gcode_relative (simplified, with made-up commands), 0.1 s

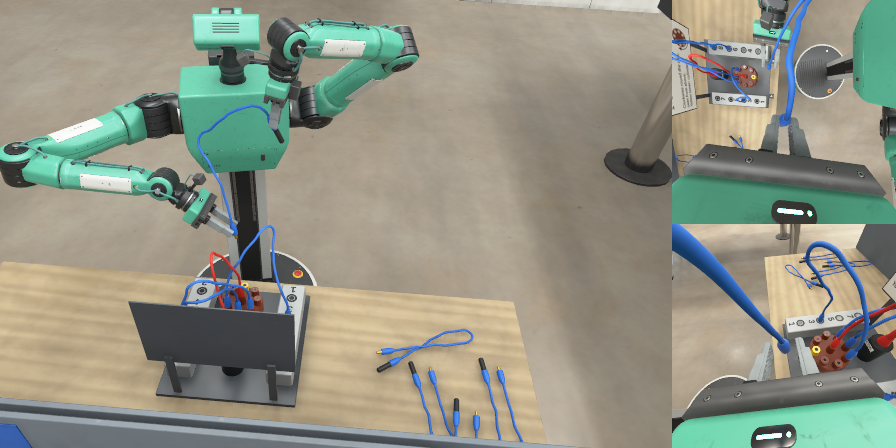R 484 -41 245, 29 77 -57, 95 -27 12, 34. L 462 93 554, -6 -17 -98, -94 34 0, 15. Base. Camera 1588 13 1219, -73 16 -66, 18 98 4

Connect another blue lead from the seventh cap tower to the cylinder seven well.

T1 G91 G1 X0.0 Y0.0 Z0.0 A0.0 B0.0 C0.0 S0.0
T2 G91 G1 X0.0 Y0.0 Z0.0 A0.0 B0.0 C0.0 S0.1
